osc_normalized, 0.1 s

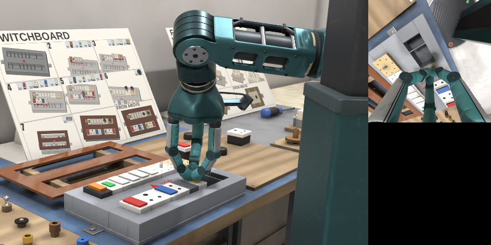R 150 220 54, 1 1 -100, -97 26 -1, 0, tips 0 -6 153, 6 3 152, -6 3 153. Base. Camera -674 336 340, 97 -11 -23, -11 -99 4

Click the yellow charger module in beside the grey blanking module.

[0.000, 0.000, 0.000, 0.000, 0.000, 0.000, 0.49, 0.000, 0.000, 0.000, 0.000, 0.000, 0.000, 0.000, 0.000, 0.000, 0.000, 0.000, 0.000]
